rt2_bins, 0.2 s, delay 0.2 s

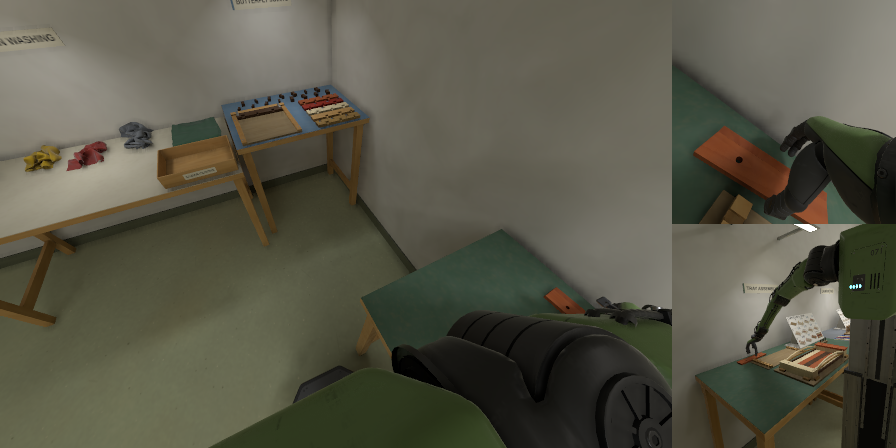R -9 -799 47, 1 -6 -100, 10 -99 6, 68, tips 15 5 124, 24 88 126, 7 88 125, -10 40 66. Base. Head -23 51. Camera 120 -29 726, 57 -24 -78, -39 -92 0

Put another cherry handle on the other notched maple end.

0 128 128 123 128 128 128 73 128 128 128 128 128 128 128 128 128 128 128 128 128 128 128 128 128
